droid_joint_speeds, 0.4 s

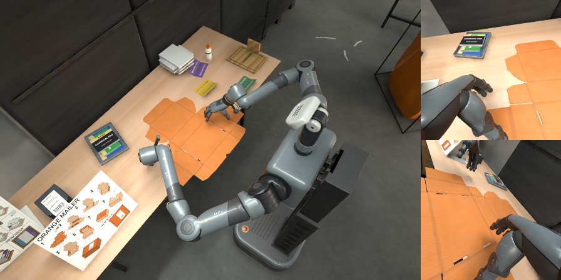R joints 49 74 -61 128 55 -53 42, 528 -134 970, -4 0 -100, 85 52 -4, 96, tips 17 -13 122, 29 106 123, 6 107 124, -18 108 121. L joints 46 65 -42 99 77 -73 64, 617 239 994, -28 -45 -85, -88 -24 42, 89, tips 17 6 124, 28 -99 125, 6 -100 125, -17 -99 121. Torso joints 686. Base. Camera 11 598 2237, 32 -40 -86, -82 -57 -4

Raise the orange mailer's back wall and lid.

[0.09, -0.09, -0.11, 0.07, 0.12, 0.22, -0.55, 0.00, 0.000, 0.000, 0.000, 0.000, 0.000, 0.000, 0.000, 0.000, 0.000, 0.000, 0.000, 0.000, 0.06, -0.16, 0.12, -0.39, 0.32, -0.07, 0.26, 0.08, 0.000, 0.000, 0.000, 0.000, 0.000, 0.000, 0.000, 0.000, 0.000, 0.000, 0.000, 0.000, 0.002, 0.000, 0.000, 0.000]
